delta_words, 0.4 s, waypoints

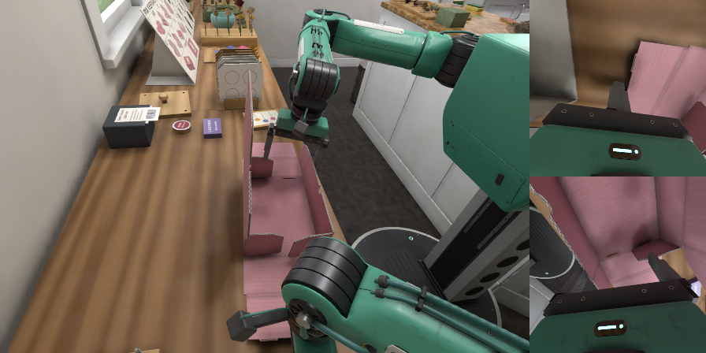R 85 438 555, -14 99 1, -99 -14 8, 110. L 80 488 150, 1 100 0, -6 0 100, 0. Base. Camera 1310, 3 67 74, 100 -5 0

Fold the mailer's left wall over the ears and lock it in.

R right 2 down 8 tipright 2 L left 2 up 4 away 20 tipaway 12 tipleft 2 open 1 B500500501
